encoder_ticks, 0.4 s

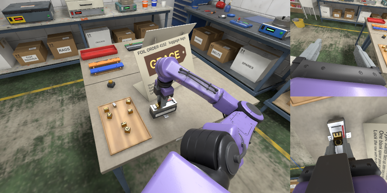R joints 139 117 53 126 -47 -139 4, 328 -463 955, 0 1 -100, 90 -43 0, 24. L joints 148 113 77 141 -68 -76 -149, 422 333 1236, 89 -29 -34, -35 -93 -12, 94. Torso joints 740. Base. Head -50 46. Camera 102 -62 1458, 45 -54 -71, -77 -64 0
3633,3379,2654,3484,1508,461,2088,24,3734,3338,2921,3650,1274,1181,355,94,740,0,0,2048,1480,2566

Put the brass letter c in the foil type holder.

3641,3388,2633,3486,1481,475,2075,0,3734,3339,2921,3650,1274,1181,354,94,740,0,0,2048,1479,2566
